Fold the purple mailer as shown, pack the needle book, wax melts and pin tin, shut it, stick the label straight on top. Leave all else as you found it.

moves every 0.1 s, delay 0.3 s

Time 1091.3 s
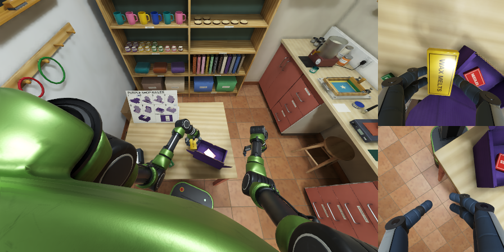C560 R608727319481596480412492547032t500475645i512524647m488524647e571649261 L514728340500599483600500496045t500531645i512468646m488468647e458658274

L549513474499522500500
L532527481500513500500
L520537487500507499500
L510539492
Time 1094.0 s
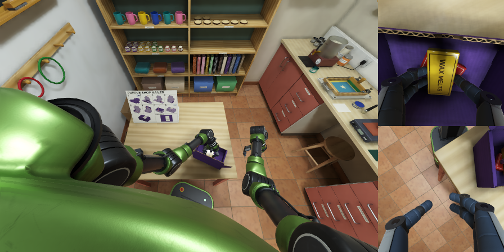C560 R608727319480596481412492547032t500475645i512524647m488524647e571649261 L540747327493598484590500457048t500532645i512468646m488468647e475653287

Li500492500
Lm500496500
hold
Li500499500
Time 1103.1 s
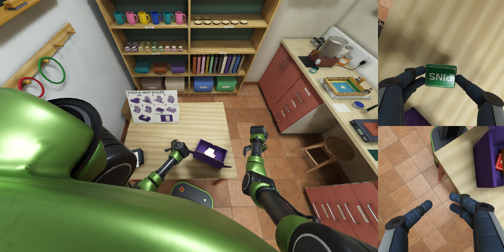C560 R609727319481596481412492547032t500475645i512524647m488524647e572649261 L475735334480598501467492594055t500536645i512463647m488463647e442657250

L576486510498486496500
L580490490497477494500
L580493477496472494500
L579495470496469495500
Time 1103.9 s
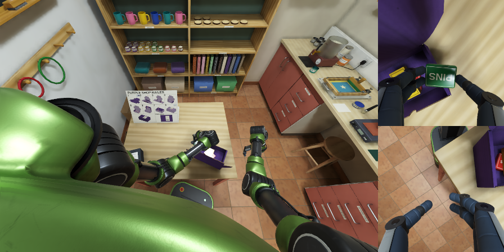C560 R608727319481596481412492547032t500475645i512524647m488524647e571649261 L518728340485599495443496582055t500536645i512463647m488463647e467657275

L531527482498488500500
L517533487
L509532492
L504527495
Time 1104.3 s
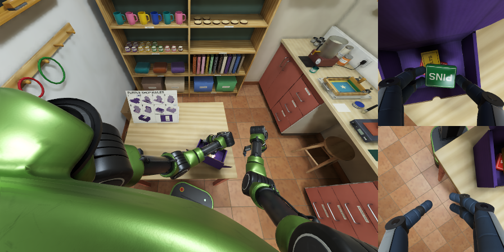C560 R608727319481596481412492547032t500475645i512524647m488524647e571649261 L538731331488599488423499564055t500536645i512463647m488463647e484651284

L501523498
L499515499
hold
hold
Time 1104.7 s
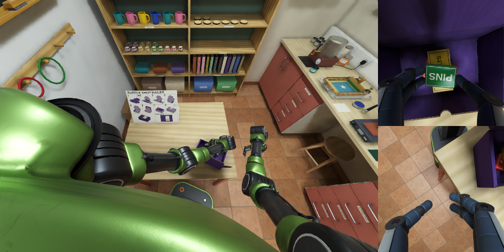C560 R608727319481596481412492547032t500475645i512524647m488524647e571649261 L541742328489598486421499561055t500536645i512463647m488463647e495645288

hold
hold
L499499500
hold
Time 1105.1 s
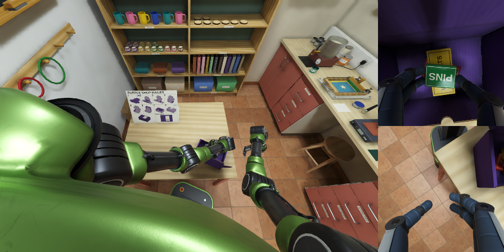C560 R608727319480596481412492547032t500475645i512524647m488524647e571649261 L542743329489598486421500561055t500536645i512463647m488463647e496645289

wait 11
Lt500494499i500505499m500505499
Lt500499500i500501500m500501500
Lt500501500i500499500m500499500
Lt500503500i500497500m500497500
Lt500504500i500496500m500496500
Lt500508500i500493500m500493500
Lt500508500
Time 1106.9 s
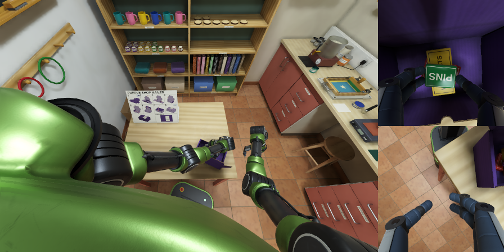C560 R608727319480596481412492547032t500475645i512524647m488524647e571649261 L542743329489598486421500561059t500537645i512461647m488462647e496645289

hold
Li500499500
hold
L499495499
L498489499
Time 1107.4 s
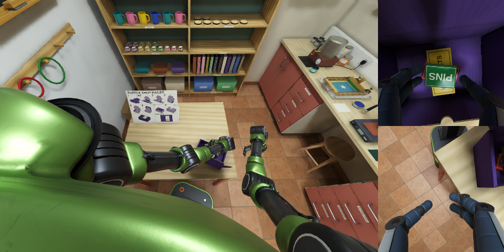C560 R608727319480596481412492547032t500475645i512524647m488524647e571649261 L542743329489598486421500561074t500546645i512455647m488455647e496645289

L498481500
L497474503
L497470507
L496471509
L497476508
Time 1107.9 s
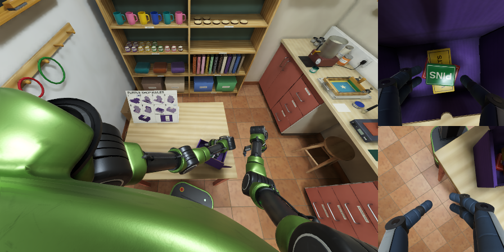C560 R608727319480596481412492547032t500475645i512524647m488524647e571649261 L541740329489598486421500561074t500546645i512455647m488455647e493647287

L498485505
hold
hold
hold
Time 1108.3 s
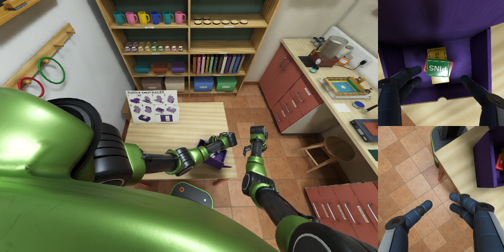C560 R608727319480596481412492547032t500475645i512524647m488524647e571649261 L541731331489598487421500561074t500546645i512455647m488455647e490648286

hold
R490493494504495508500t500492501i500508500m500508500 L499498502496499497500t500492501i500508500m500507500
R480486489508489518500t500484501i500516500m500516500 L500498504493498493500t500487501i500512500m500512500
R468477482514481528500t500485500i500516500m500516500 L500497505490497491500t500488500i500512500
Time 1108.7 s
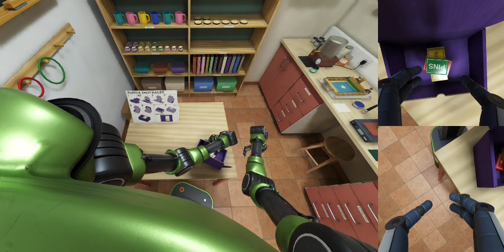C560 R608727319480596481412492547032t500475645i512524647m488524647e571649261 L541730332489598486421500561074t500546645i512455647m488455647e490648286

R460470477519474535500 L500497505489496490500t500488500i500512500m500512500
R455464474525469538500 L501497506489496489500
R454460473530466538500t500498500 L501497506489496489500t500492498i500506499m500507499
R454457472535466536500 L501497506490497489500t500497500i500503500m500503500
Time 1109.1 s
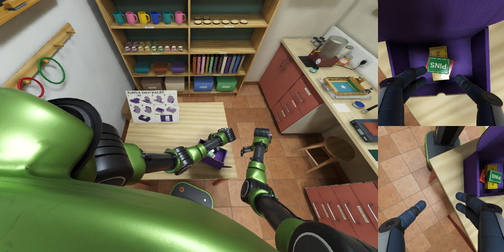C560 R599722315459590487411464529062t500460646i512539647m488539647e568654250 L541730333497597477420511559049t500533646i512467647m488467647e488648288

R455456472538467533500 L501496507490497488500t500494499i500504499m500505499
R457454471542469530500 L501496507490497488500t500484495i500512497m500512497
R460454471543471528500 L500496507490497488500t500497500i500502500m500503500
R466459474540477523500 L501495507490497488500t500490497i500509498m500509498
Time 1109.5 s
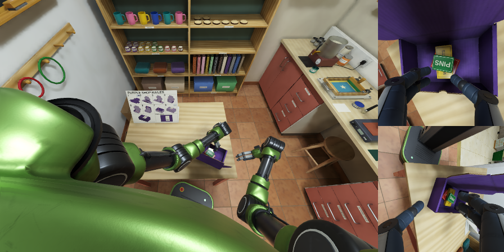C560 R584709306429571494432430479066t500458646i512541647m488541647e563658234 L542729335510593466420528553036t500526645i512473646m488473647e486648292

R473467479534482518500 L501495506491497487500t500508503i500496502m500496502
R482478486522489512500 L501495507491497487500
R491488492512495507500 L501495507491497487500
R496495497 L501495507492497487500
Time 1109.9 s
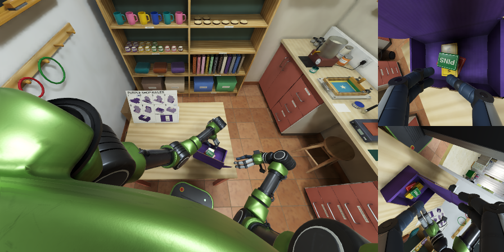C560 R573695298414551499462436433066t500458646i512541647m488541647e556659224 L544727337523587456423544547019t500517643i512481645m488481645e484648295

L501495507492496487500m500499500
L501495507492496487500
L501495507493496488500
L500495505495498491500
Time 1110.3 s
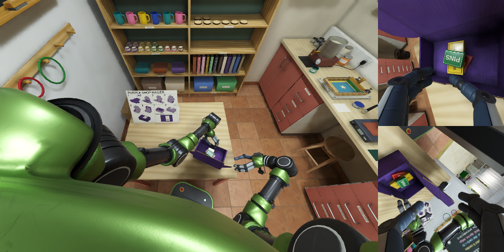C560 R571692297411546500469441425066t500458646i512541647m488541647e554659222 L544726339535579450428557540032t500525645i512476647m488476647e482648297

hold
hold
hold
hold
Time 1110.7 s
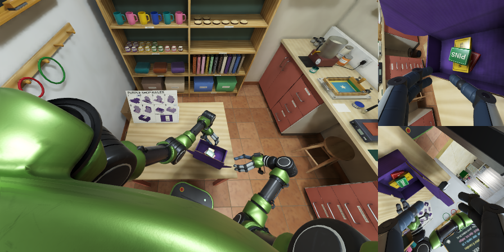C560 R571692297411546500469441425066t500458646i512541647m488541647e554659222 L545724341547570446435569533032t500525645i512476647m488476647e480648300

B499501499
B493505492
B483511482
B477514477
B482511482
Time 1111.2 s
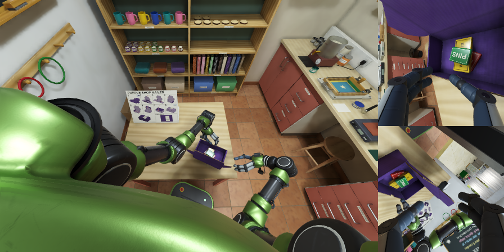C560 R570692297411546500469441425066t500458646i512541647m488541647e554659222 L545724341547570446435569533032t500525645i512476647m488476647e480648300

L497498497
hold
hold
hold
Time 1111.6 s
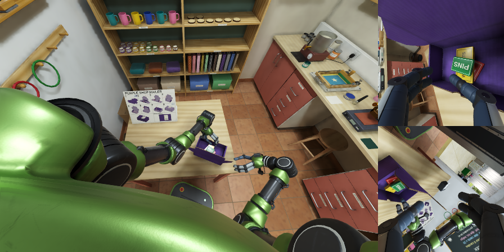C560 R571691297411546500469441425066t500458646i512541647m488541647e555659223 L546723342547570446436569533032t500525645i512476647m488476647e482648302

hold
hold
hold
hold
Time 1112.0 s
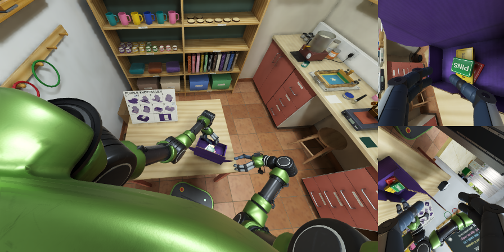C560 R570692296411546500470440426066t500458646i512541647m488541647e553659221 L545725341547570445435569532032t500525645i512476647m488476647e479647299

hold
hold
hold
hold
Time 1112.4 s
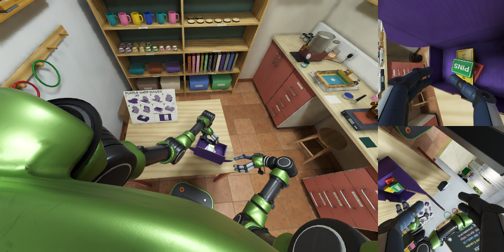C560 R571692297411546500469441425066t500458646i512541647m488541647e555659223 L546724342547570446436569533032t500525645i512476647m488476647e481648301

hold
R490500501 L498506495
R481502506 L499515492
R473503510 L500523487
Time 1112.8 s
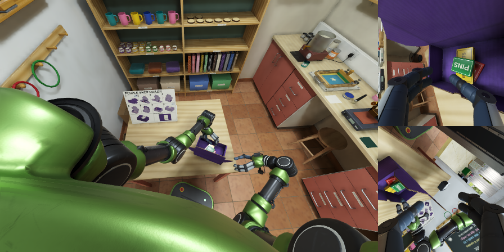C560 R570692296411546500469441426066t500458646i512541647m488541647e554659221 L545724341547570446435569532032t500525645i512476647m488476647e480647300

R470503512500500499500 L502525485
R468501513 L502524486
R468500512 L502521489
R469499511 L500519493
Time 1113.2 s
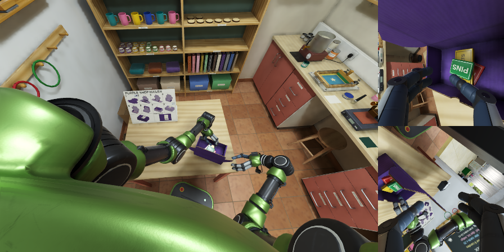C560 R565693299411546500469441425066t500458646i512541647m488541647e553659220 L546729339547570446435569533032t500525645i512476647m488476647e481647300

R473499510 L500517496
R481499507 L499513498
hold
R496500501 Lt500505502
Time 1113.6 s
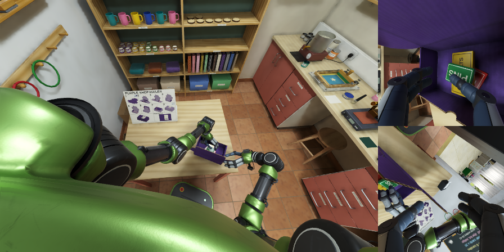C560 R555693303412547500469441426066t500458646i512541647m488541647e552658217 L546736336547569445435569533032t500525645i512476647m488476647e483646301

Lt500508503
Lt500510503
Lt500512503
Lt500514503
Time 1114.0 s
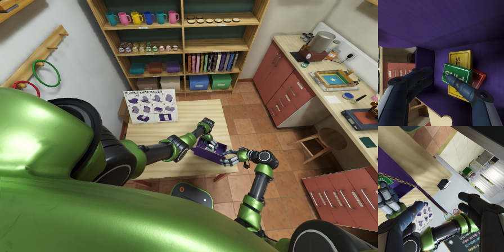C560 R552693305412547500469441425066t500458646i512541647m488541647e552658217 L546738336547570446435569533025t500518643i512476647m488476647e484646302

Lt500515504
Lt500516504
Lt500517504
R500500501 Lt500518504
Lt500519504
Lt500520504
R500499500 Lt500521503
Lt500522503
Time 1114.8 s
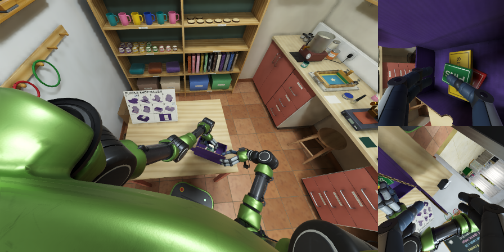C560 R552693305412547500469441425066t500458646i512541647m488541647e552658218 L547738337547570446435569533026t500519644i512476647m488476647e484646302

Lt500523503
Rt500505500i500495500m500495500 Lt500524503
R500500501 Lt500524503
Rt500505500m500495500 Lt500525503
R500499502t500505500i500495500m500495500 Lt500526503
R500499501t500505500i500495500m500495500 Lt500526503
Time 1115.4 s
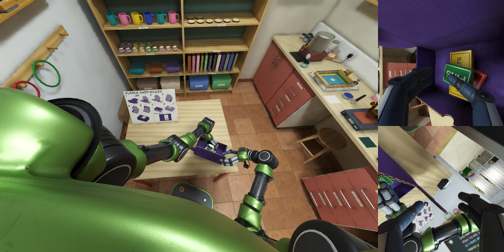C560 R552693305412547500469441425065t500458646i512541647m488540647e552659218 L547738337547570446435569533028t500521644i512476647m488476647e484646303

Rt500505500i500494500m500495500 Lt500527503
Rt500505500i500494500m500495500 Lt500527503
Rt500506500i500494500m500495500 Lt500528503
Rt500506500i500494500m500494500 Lt500529503
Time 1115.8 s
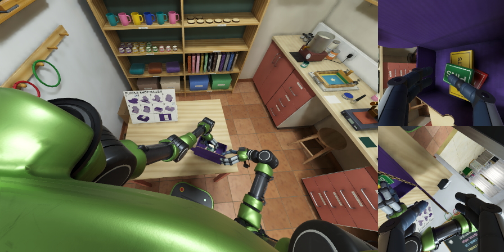C560 R552693306412547500469441425052t500465646i512534647m488534647e552659218 L547737337547570446435569533029t500522644i512476647m488476647e484646303

Rt500506500i500494500m500494500
Rt500506500i500494500m500494500 Lt500530503
Rt500506500i500494500m500494500
Rt500506500i500494500m500494500 Lt500531503
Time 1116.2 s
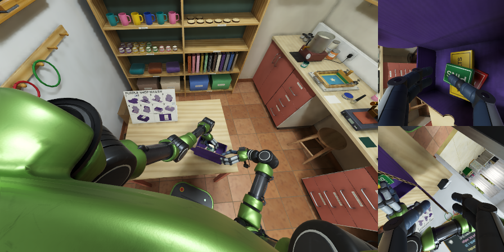C560 R552693306412547500469441425039t500471646i512528647m488528647e552659218 L547737337547570446435569533029t500522644i512476647m488476647e484646303

Rt500506500i500494500m500494500 Lt500531503
Rt500506500i500494500m500494500
Rt500506500i500494500m500494500 Lt500531503
R502501507498501501500t500506500i500494500m500494500 Lt500532502
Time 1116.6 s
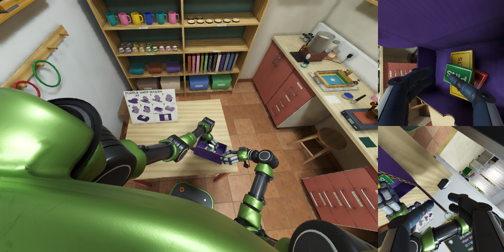C560 R552693306412547500469441425024t500479646i512520647m488520647e552659219 L547737337547570446435569533030t500523645i512476647m488476647e484646303

R507502518494505502500t500500499i500494499m500499499
R511503528491508502500i500494499
R513503531489509502500i500494500 Lt500532502
R511503528488510503500i500495500
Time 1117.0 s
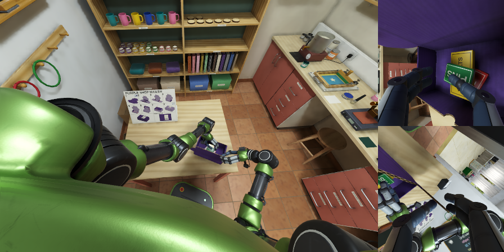C560 R553693306411546500469441426014t500484646i512514647m488517648e553659219 L547737337547570446436569533030t500523645i512476647m488476647e484646303

R508504520488511503500i500495500
R506505514486513504500t500510497i500493497m500492498 Lt500533502
R504506510482515506500t500520491i500486492m500484494
R504507509479518507500t500527485i500481488m500477490
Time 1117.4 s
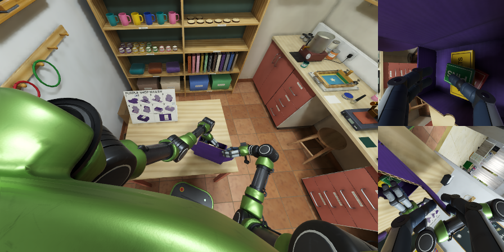C560 R556694316410544504464431437011t500483645i512507647m488516646e558659228 L547737337547570446436569533030t500523645i512476647m488476647e484646303

R503508509477519508500t500523487i500486491m500476489
R503509506476520508500t500522488i500488493m500475488 Lt500534502
R501510502475520509500i500488494m500474488
R500512497475519510500i500489494 Lt500534501
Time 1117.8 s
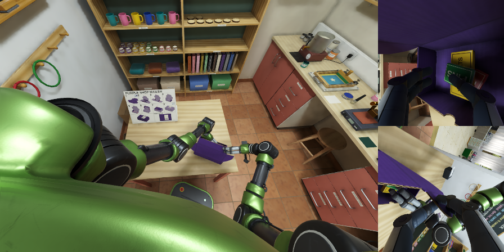C560 R558695319409539510461420455001t500489643i512499643m488516646e559658231 L547737337547570446436569533030t500523645i512476647m488476647e484646303

R498514494475519510500t500521489i500488494
R497516492474518511500 Lt500534501
R496517490474518512500i500485492
R496517489476516511500t500519490i500482491m500477489
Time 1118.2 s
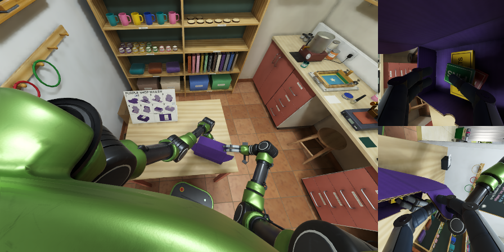C560 R559697321408534520463408485001t500490643i512500643m488516646e561658232 L547737337547570446436569533031t500524645i512476647m488476647e484646303

R496516490479514509500
R496512493484510507500i500480489m500483491
R497509496t500520489i500479488m500486493
hold
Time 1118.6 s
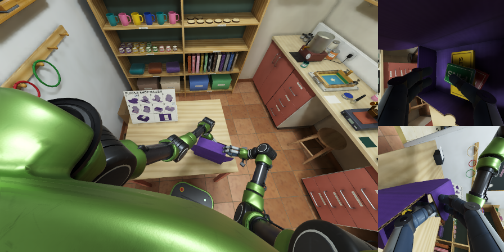C560 R558701319409529529475404516000t500491643i512503644m488510645e560658232 L547737337547570446436569533031t500524645i512476647m488476647e484646303

R498504499498502500500
hold
Ri500477487m500488494
hold
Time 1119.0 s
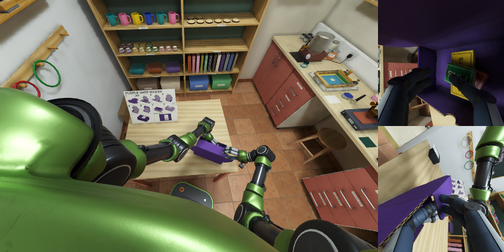C560 R557704317409527533484406531000t500491643i512504644m488507644e560658232 L547737337547570446436569533031t500524645i512476647m488476647e484646303

hold
R499501501502499498500
R499500502505498496500
R500498503507497495500
R500497503507496495500
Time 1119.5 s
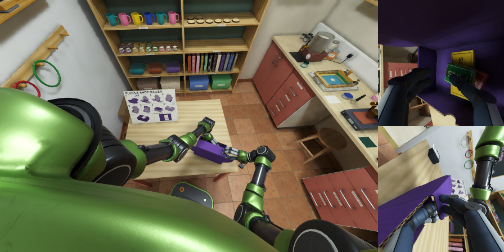C560 R557704317409527533484406531000t500491643i512504644m488507644e560658232 L547737337547570446436569533031t500524645i512476647m488476647e484646303

R500498503506497496500
hold
hold
hold
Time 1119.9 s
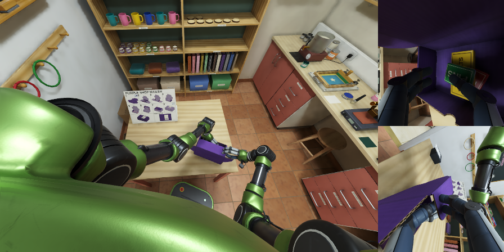C560 R557703317409528532479405525000t500490643i512504644m488507644e560658232 L547737337547570446436569533031t500524645i512476647m488476647e484646303

hold
R499499501503498498500t500510495i500488494m500494498
R500496501506496496500t500501500i500499500m500499500
R502494501510492494500t500499500i500501500m500501500
R504492500513490492500t500498500i500503500m500503500
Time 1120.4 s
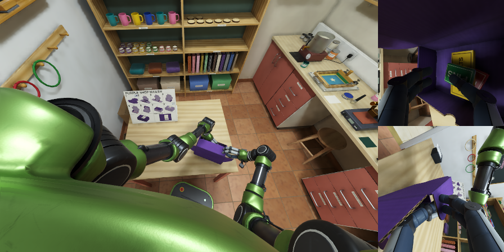C560 R558702318409528532478405522000t500490643i512504644m488507644e560658231 L547737337547570446436569533031t500524645i512476647m488476647e484646303

R507492499515488492500t500497500i500504500m500503500
R511492496516488492500t500491500i500513501m500508500
R521492491518486491500t500481501i500522502m500519501
R530493487519486491500t500477501i500527502m500528501
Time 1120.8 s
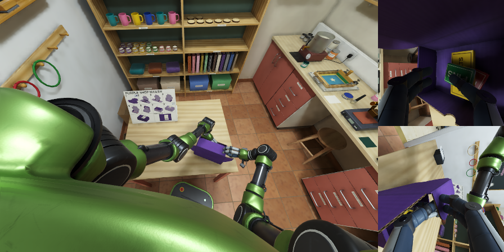C560 R558701318409530528472405512003t500488644i512505644m488511645e560658231 L547737337547570446436569533031t500524645i512476647m488476647e484646303

R532494486516488492500t500483501m500519501
R529497487511492494500
R522503491501503497500i500506500
R517509495491515500500t500498500
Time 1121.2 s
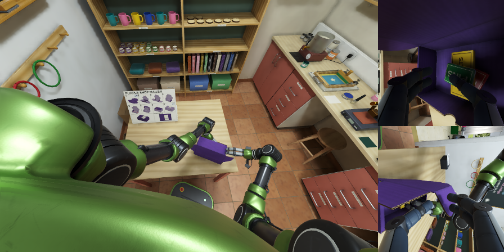C560 R564698315408534521463408489037t500472645i512524646m488527646e560658231 L547737337547570446436569533031t500524645i512476647m488476647e484646303

R515516497480530504500
R515522497472541507500
R516526495467548511500
R516528494466551513500
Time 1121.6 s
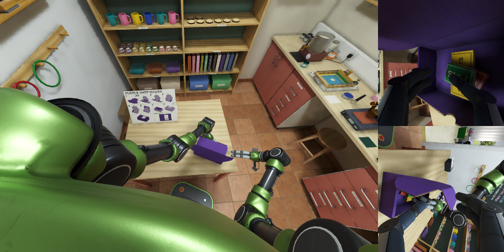C560 R572699312410537523459410484057t500463645i512536647m488537646e560658230 L547737337547570446436569533031t500524645i512476647m488476647e484646303

R515529493466553516500
R513529492466553518500
R511529491467553521500
R509528490468552524500
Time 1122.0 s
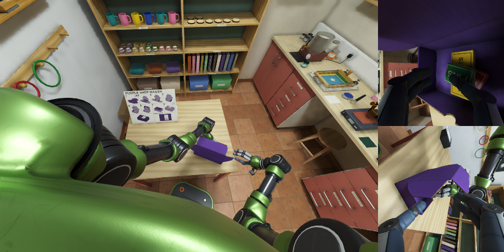C560 R578706311424541551472409531058t500462645i512537647m488537646e557659226 L547737337547570446436569533031t500524645i512476647m488476647e484646303

R507527488469552527500
R504525488470551529500
R502524487470550532500
R499523487471548534500
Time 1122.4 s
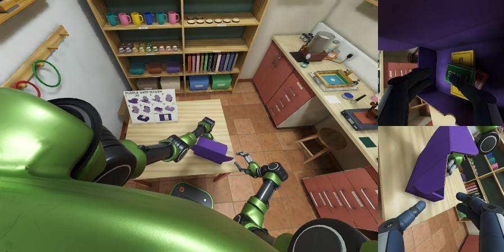C560 R583715309451550572521427565058t500462645i512537647m488537646e553659222 L547737337547570446436569533031t500524645i512476647m488476647e484646303

R498520486470546536500
R496519486469544538500
R494516486468542539500
R492514486468540541500
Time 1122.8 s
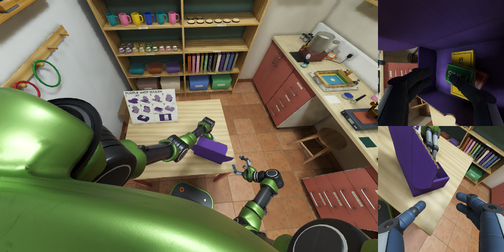C560 R584723305474562574576465555058t500462645i512537647m488537646e550658219 L547737337547570446436569533031t500524645i512476647m488476647e484646303

R490512487466537542500
R489510487465535543500
R489508488464533544500
R490506488462531544500
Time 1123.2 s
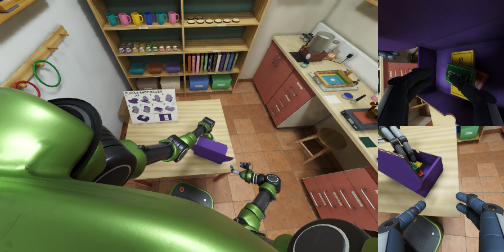C560 R583729300478576561598516515058t500462645i512537647m488537646e549658219 L547737337547570446436569533031t500524645i512476647m488476647e484646303

R490504488460528545500
R491502490459526545500
R492501492458525544500
R493500494458523542500
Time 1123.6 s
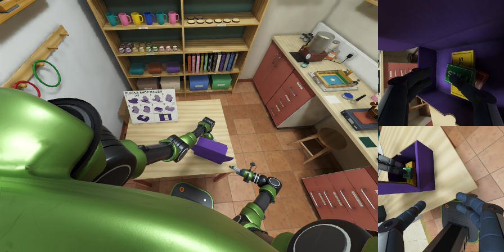C560 R579733295456581539570558459058t500462645i512537647m488537646e554659223 L547737337547570446436569533031t500524645i512476647m488476647e484646303

R494500496463520536500 Lt500532502
R496500498469516528500
R497499500480510518500
hold
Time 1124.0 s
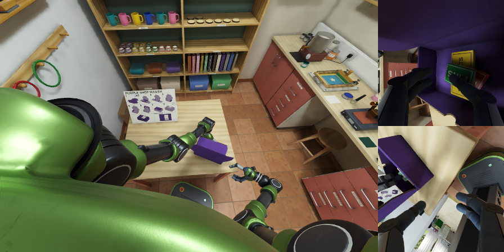C560 R576733291427565520525553419058t500462645i512537647m488537646e561659228 L547737337547570446436569533031t500524645i512476647m488476647e484646303

hold
hold
hold
hold
